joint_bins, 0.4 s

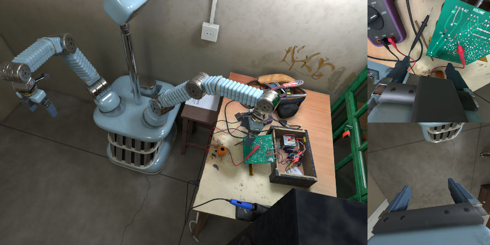R joints -61 11 -48 74 -12 103 11, 425 -202 893, 0 0 -100, 0 100 0, 94. L joints 61 13 -11 47 2 108 34, 215 670 825, 6 -14 -99, 96 26 2, 94. Torso joints 238. Camera 864 540 1729, -56 -14 -82, -29 96 4

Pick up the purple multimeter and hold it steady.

128 128 128 128 128 128 128 255 163 132 108 110 145 132 133 255 128
